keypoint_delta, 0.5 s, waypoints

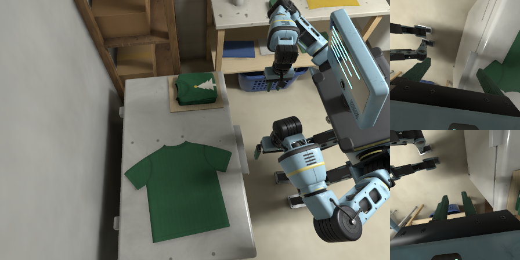R 323 959 726, 1 100 0, -99 1 -11, 32. L 273 959 407, -1 100 0, -99 -1 -10, 110. Base. Camera 1940, -2 88 48, 100 3 0

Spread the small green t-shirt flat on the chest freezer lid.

R499500499501500501501500501 L499500499501501501501500501 B586573522
